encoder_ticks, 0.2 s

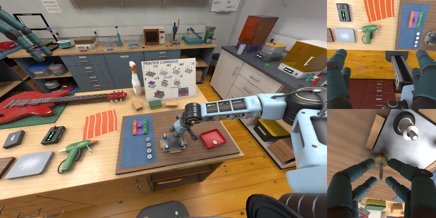R joints 98 50 -119 117 -111 55 140, 463 -153 915, 27 13 -95, -42 91 0, 22, tips 18 -19 131, 19 19 131, -19 15 131, -19 -16 131. L joints 153 29 -139 59 -42 111 -75, 476 303 1351, 0 0 -100, 0 -100 0, 112, tips 19 66 131, 19 -66 131, -19 -66 131, -19 66 131. Torso joints 745. Base. Head -10 45. Camera 134 -14 1448, 69 -12 -71, -17 -98 0
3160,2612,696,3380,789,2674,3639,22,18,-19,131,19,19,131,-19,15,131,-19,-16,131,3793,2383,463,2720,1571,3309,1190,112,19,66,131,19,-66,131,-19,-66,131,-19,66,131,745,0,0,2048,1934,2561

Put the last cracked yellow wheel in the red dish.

3212,2629,709,3408,841,2708,3622,4,18,-10,128,19,7,127,-19,5,127,-19,-6,127,3795,2385,463,2723,1571,3307,1191,112,19,66,131,19,-66,131,-19,-66,131,-19,66,131,746,0,0,2048,1934,2561
